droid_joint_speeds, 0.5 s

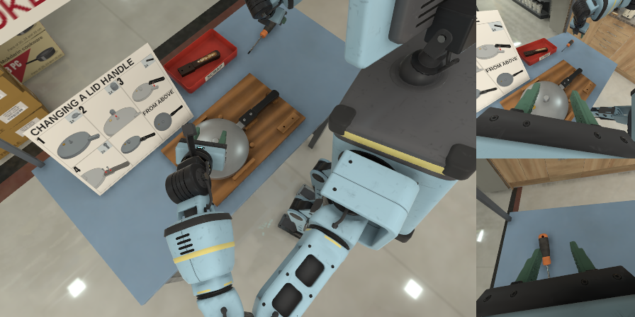R joints 111 31 -111 87 -107 105 146, 524 -316 107, -1 -65 -76, -100 1 1, 55. L joints 95 89 -75 129 -58 45 -37, 395 255 250, 34 -74 -57, -91 -42 0, 60. Torso joints 479. Base. Camera 147 487 952, 20 -29 -94, -83 -56 0

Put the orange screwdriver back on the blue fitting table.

[0.04, 0.01, -0.04, 0.05, 0.03, -0.01, 0.03, 0.50, 0.00, 0.00, 0.00, 0.00, 0.00, 0.00, 0.00, 0.46, -0.001, 0.000, 0.000, 0.000]
